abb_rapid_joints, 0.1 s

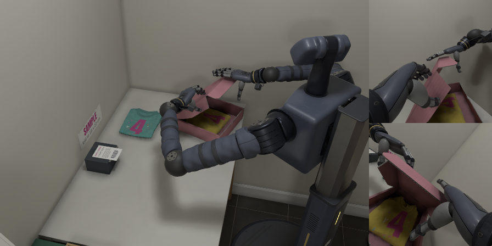R joints 52 55 -65 125 18 -48 57, 551 -123 206, 44 21 -87, 79 37 49, 96, tips 31 -22 119, 26 144 96, 4 153 102, -17 145 98, -40 123 85. L joints 53 43 -59 87 -44 43 127, 557 54 213, -8 -72 -69, -45 64 -62, 65, tips 14 -7 125, 21 -87 125, 4 -87 125, -13 -87 122, -27 -89 109. Torso joints 678. Base. Camera -474 1068 1264, 58 -51 -63, -66 -75 0
T_ROB_R: MoveAbsJ [51.8,55.3,-64.5,124.9,18.3,-47.6,57.2], vmax, fine, tool0;
T_ROB_R: g_MoveTo 96.0;
T_ROB_R: Set_thumb [30.7,-21.6,119.0];
T_ROB_R: Set_index [26.4,143.9,96.3];
T_ROB_R: Set_middle [4.2,153.5,102.1];
T_ROB_R: Set_ring [-17.4,144.9,97.6];
T_ROB_R: Set_little [-39.9,123.1,84.7];
T_ROB_L: MoveAbsJ [52.7,42.5,-58.6,87.2,-44.3,42.9,127.2], vmax, fine, tool0;
T_ROB_L: g_MoveTo 65.0;
T_ROB_L: Set_thumb [14.5,-7.1,124.6];
T_ROB_L: Set_index [20.9,-87.2,125.2];
T_ROB_L: Set_middle [4.0,-87.0,125.2];
T_ROB_L: Set_ring [-12.6,-87.3,121.9];
T_ROB_L: Set_little [-27.4,-89.4,109.0];
Set_torso [678.4];
Set_base [0.0,0.0,0.0];

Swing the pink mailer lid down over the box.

T_ROB_R: MoveAbsJ [52.7,59.9,-64.9,123.0,22.3,-41.1,55.0], vmax, fine, tool0;
T_ROB_R: Set_thumb [30.9,-21.8,118.6];
T_ROB_R: Set_index [26.4,143.7,96.5];
T_ROB_R: Set_middle [4.2,153.4,102.2];
T_ROB_R: Set_ring [-17.1,144.0,98.4];
T_ROB_R: Set_little [-39.7,123.2,84.9];
T_ROB_L: MoveAbsJ [52.7,42.5,-58.7,87.2,-44.4,42.9,127.2], vmax, fine, tool0;
T_ROB_L: g_MoveTo 64.6;
T_ROB_L: Set_thumb [14.6,-7.9,124.8];
T_ROB_L: Set_index [21.0,-87.1,125.2];
T_ROB_L: Set_middle [3.9,-87.2,125.4];
T_ROB_L: Set_ring [-12.7,-87.5,121.9];
T_ROB_L: Set_little [-27.4,-89.1,108.9];
Set_base [0.1,0.0,0.0];
